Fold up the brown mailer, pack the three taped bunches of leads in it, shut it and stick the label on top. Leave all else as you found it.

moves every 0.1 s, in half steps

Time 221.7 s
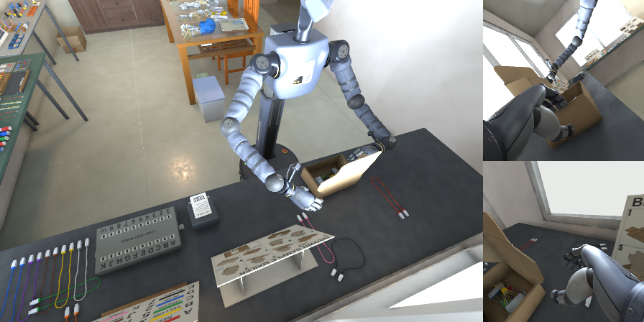C553 R586715362561567543560497420059t515510624i521584625m504584625r487585622l473586609e493672420 L655736429438573471568568528039t515480625i521427625m504425625r488425622l472423609e676706517

R553502452511514502500 Li500510499m500523494
R528506477
Lm500524494
Li500510498m500525493
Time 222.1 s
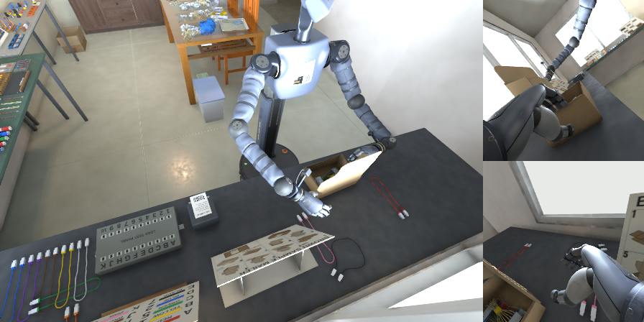C553 R592715357563565542555501416059t515510624i521584625m504584625r487585622l473586609e501671417 L655736429438573471568568528039t515480625i521427626m504424626r488425622l472423609e676706517

hold
hold
hold
R508508491 Li501509499
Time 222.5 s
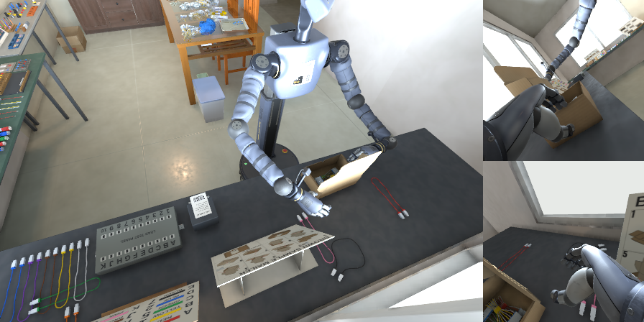C553 R592715357563565542555501416059t515510624i521584625m504584625r487585622l473586609e501671417 L655736429438573471568568528039t515480625i521427625m504425626r488425622l472423609e676706517

R509512489 Li501508499m500525493
R509512489 Lm500525492
hold
hold
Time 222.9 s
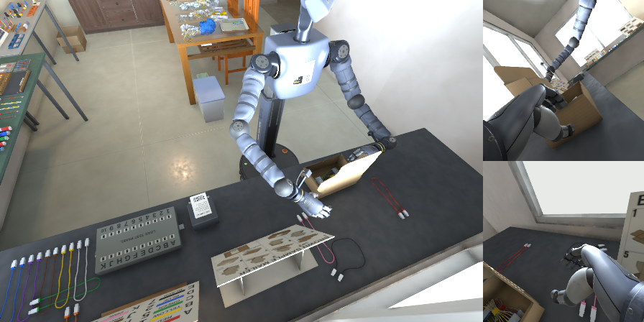C553 R593716356563565542555501416059t515510624i521584625m504584625r487585622l473586609e502672417 L655736429438573471568568528039t515480625i521427625m503425625r488425622l472423609e676706517

R506506494 Lm501525492
Li501507499
R514504504
R530502527 Lm500526492
R531502542501500498500 Li500507499
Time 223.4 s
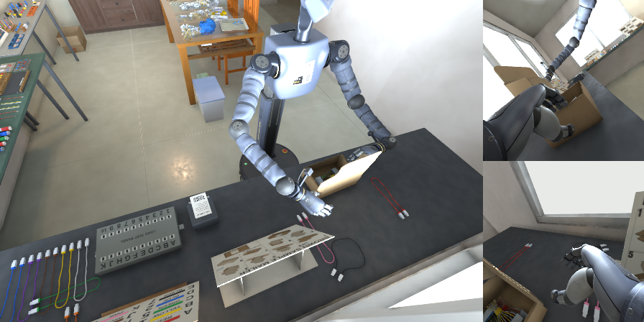C553 R595715359563565542555501416059t515510624i521584625m504584625r487585622l473586609e501671417 L655736429438573471568568528039t515480625i522427625m504425625r488425622l472423609e676706516

R513504540
R497506533
R492506533 Li500506499m501526491
R498510536t501498500
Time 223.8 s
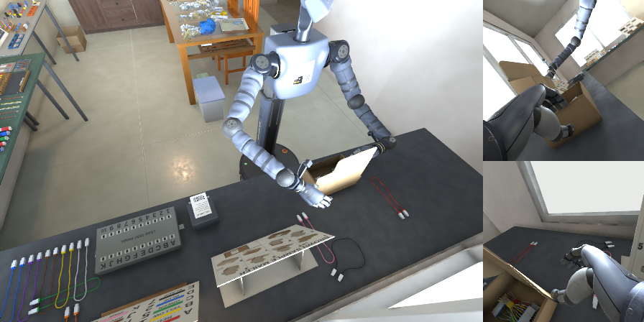C553 R595715368564565542555500416057t514512624i521584625m504584625r487585622l473586609e494671420 L655736429438573471568568528039t515480625i521427625m503425625r488425622l472423609e676706517

R504512537e474490508
R512510535
R520508533t502496500 Li500505499
R528506531 Lm501526491
